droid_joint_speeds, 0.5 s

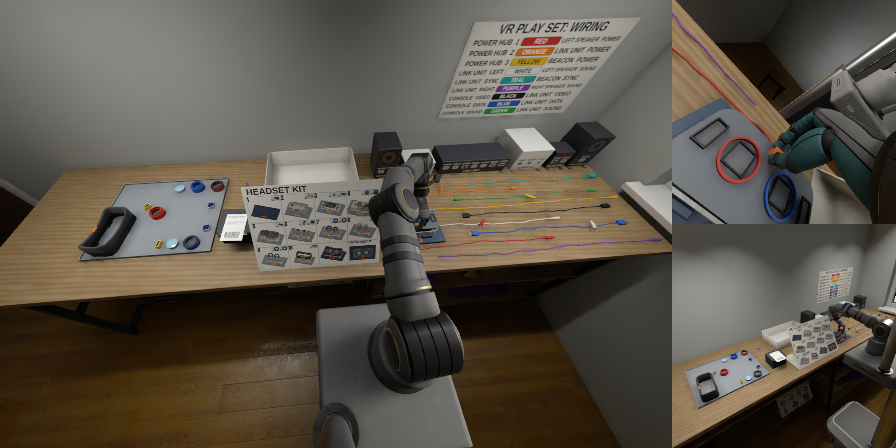R joints -6 75 -51 57 31 97 143, 460 -181 859, 0 0 -100, -100 -2 0, 7, tips 13 29 105, 17 48 106, 4 49 105. Torso joints 577. Base. Head -5 55. Camera 12 152 1538, 57 -5 -82, -9 -100 0

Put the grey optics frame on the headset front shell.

[0.01, 0.04, 0.02, -0.02, 0.01, -0.02, 0.02, 1.00, 0.000, 0.000, 0.000, 0.000, 0.000, 0.000, 0.000, 0.000, 0.000, 0.000, 0.000, 0.000, 0.000, 0.00, 0.00]
